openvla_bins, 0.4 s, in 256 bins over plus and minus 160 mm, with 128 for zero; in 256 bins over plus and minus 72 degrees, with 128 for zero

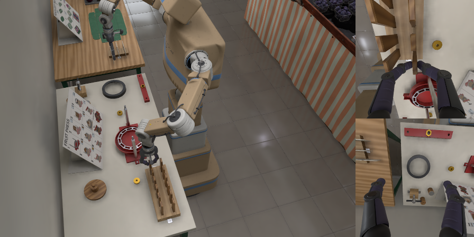R -414 -428 1937, -1 64 77, 29 74 -61, 126, tips 0 -74 146, 0 74 147. L -147 236 1625, -1 64 77, -96 21 -19, 5, tips 0 12 145, 0 -10 146. Base. Camera 1537, 1 -64 -77

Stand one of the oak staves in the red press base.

128 128 128 128 128 128 255 128 128 128 128 128 128 127 90 107 128 131 133 0 128 126 128 128 130 127 128 128 128
